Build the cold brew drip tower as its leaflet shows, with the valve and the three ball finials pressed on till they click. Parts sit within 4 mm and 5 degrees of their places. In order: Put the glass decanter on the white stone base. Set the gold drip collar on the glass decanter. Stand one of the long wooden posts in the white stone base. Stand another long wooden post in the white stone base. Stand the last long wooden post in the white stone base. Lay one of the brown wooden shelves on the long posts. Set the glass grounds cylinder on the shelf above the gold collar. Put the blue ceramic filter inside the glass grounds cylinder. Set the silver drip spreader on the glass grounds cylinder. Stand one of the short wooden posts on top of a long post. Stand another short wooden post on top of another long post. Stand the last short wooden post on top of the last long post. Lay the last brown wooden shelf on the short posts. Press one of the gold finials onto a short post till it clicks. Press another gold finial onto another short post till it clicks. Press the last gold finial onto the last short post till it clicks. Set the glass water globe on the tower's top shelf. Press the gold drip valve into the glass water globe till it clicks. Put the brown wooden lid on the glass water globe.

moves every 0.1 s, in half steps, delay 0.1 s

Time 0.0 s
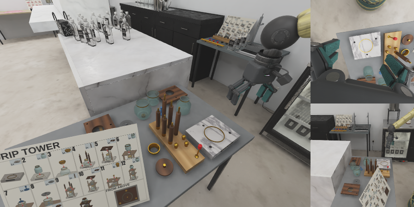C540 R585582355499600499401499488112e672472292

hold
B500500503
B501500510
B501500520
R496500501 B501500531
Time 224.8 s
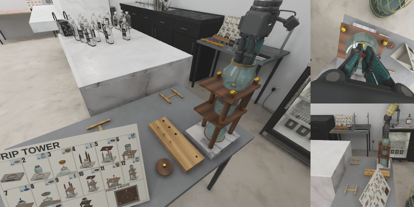C540 R572550363500600500417500445010e585386307

hold
hold
hold
hold
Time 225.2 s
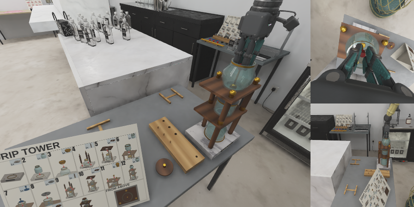C540 R572550363500600500417500445014e585386307

hold
R500486498
R500470498
R497450497
R492438492500500500520
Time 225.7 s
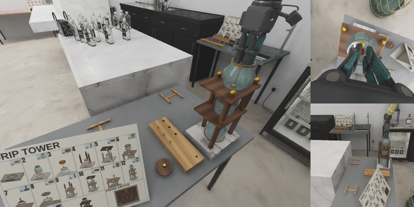C540 R572546363500600500417500445015e586384304

R468446479
R444468464
R423494455
R416516451
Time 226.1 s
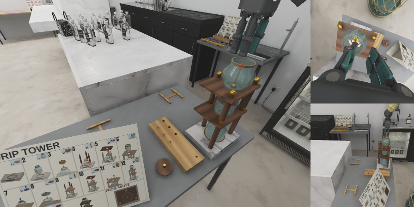C540 R563536358500600500417500445035e585381291

R420538450
R427556454
R435572460
R441580463
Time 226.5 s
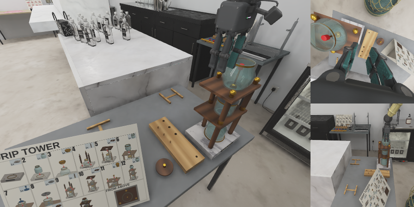C540 R545547346501600500417501445035e569387288

R446586466e439544544
R451588469e438550548
R454590472e439554552
R458592473e442558555
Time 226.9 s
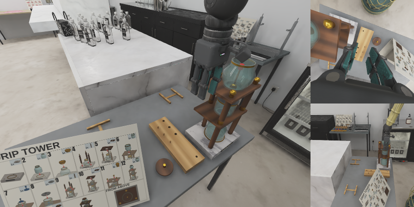C540 R535564340501600500417501445035e558395295

R460596473e442564555
R461596475e443570555
R463596476e445574553
R465596476e444578549
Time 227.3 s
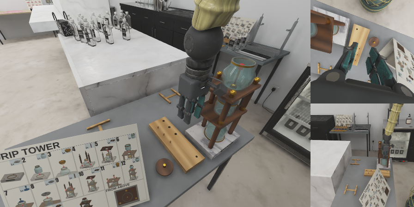C540 R526584335501600500417501445035e543409305

R466596478e445580544
R464596478e448584541
R466596478e451588535
R468596477e451590528
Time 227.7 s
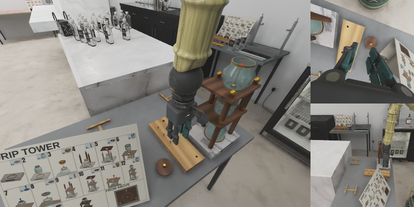C540 R518605330501600500417501445035e530427313

R467596475e455592525
R468596477e458592521
R471586482
R478572487
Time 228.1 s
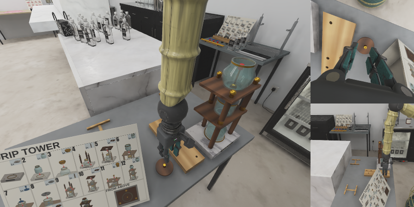C540 R510628325501600500416501445035e517451317

R487552491
R494534493
R497516497
R500504500499500502500
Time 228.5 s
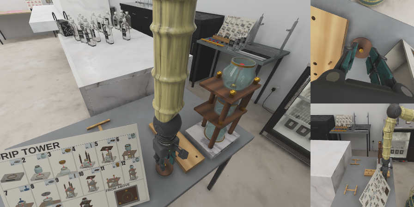C540 R508637324501600500416501445035e514459317

R500498500
hold
R500502500
R500508502
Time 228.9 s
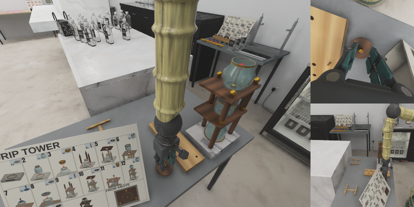C540 R508637324500600500416500445035e515459319

R501518504
R501530506
R501536504
R500530502
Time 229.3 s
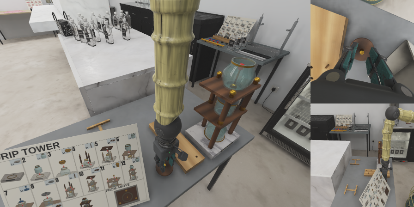C540 R508642325500600500416500445035e514463321

R500520500
hold
hold
R500500500500500500466
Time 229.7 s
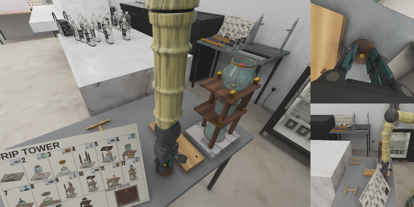C540 R509646325500600500416500445035e513468322

hold
hold
hold
hold
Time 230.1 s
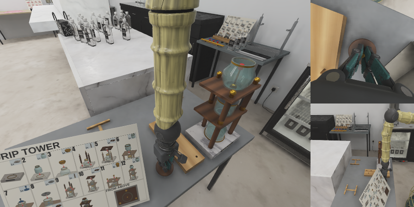C540 R509646325500600500416500445008e513468322

hold
R500486498
R500470500
R505444505
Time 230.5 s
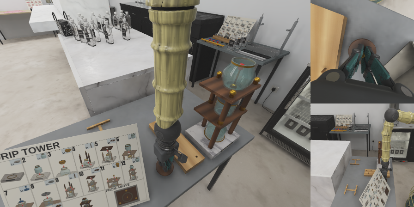C540 R508644325500600500416500445008e514467322

R514424507
R522410513
R527406518
R529402520
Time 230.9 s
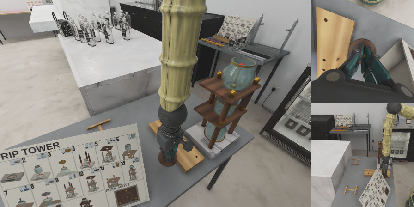C540 R512627327500600500417500445008e519452321

R532402521501500498500
R534402521
R531402519
R532404521
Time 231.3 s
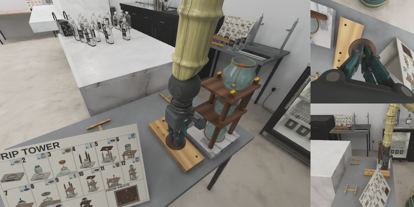C540 R519605331500600500417500445008e531431319

R532404523
R534404522
R534404522
R534404522
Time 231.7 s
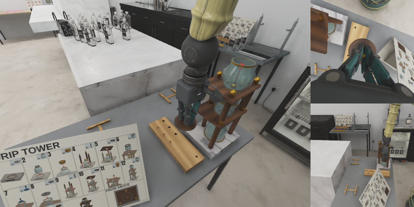C540 R526584336500600500417500445008e546412315

R535404524
R539406525
R539406525
R542406527
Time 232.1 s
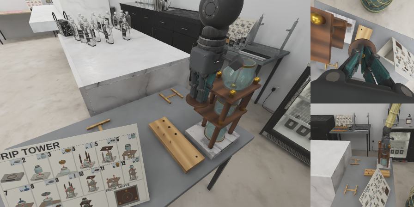C540 R535561342500600500417500444008e569393307

R546408528
R548414529500502498500
R553418532
R561424539
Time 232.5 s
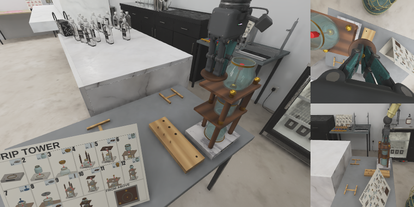C540 R545544347500600500417500445008e583384301

R570436543
R579456546
R582478550
R575502546
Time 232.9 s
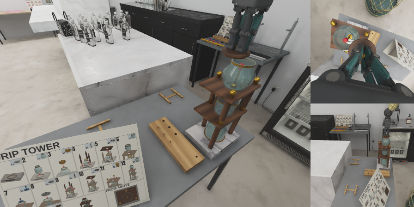C540 R561532356499600499417499445007e601378297

R560522537
R534528522
R513526509
R502516501
